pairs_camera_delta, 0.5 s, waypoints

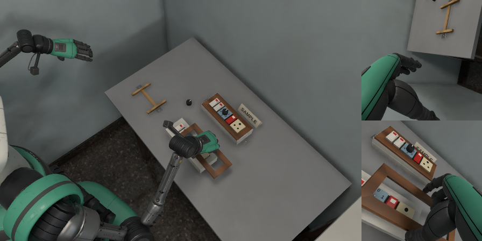R 85 103 1142, 4 48 88, 79 -56 26, 56, tips 15 -1 124, 15 96 125, 7 45 65, -10 43 57, -22 41 52. L -432 -256 1275, 5 5 100, -100 2 5, 96, tips 15 12 123, 21 -106 124, 4 -106 125, -13 -107 122, -28 -104 102. Base. Camera 1169, -5 -47 -88

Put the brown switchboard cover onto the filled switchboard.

R: position x=-49 y=-35 z=+51 rotation rx=+0.1 ry=-0.2 rz=+0.0 grip=-15 thumb thumb_x=+0 thumb_y=+9 thumb_z=+1 index index_x=+0 index_y=-9 index_z=+1 middle middle_x=+0 middle_y=+0 middle_z=+0 ring ring_x=+0 ring_y=+0 ring_z=+0 little little_x=+0 little_y=+0 little_z=+0 | L: position x=+0 y=+0 z=+0 | base forward=+0 left=+0 turn_left=+0.0
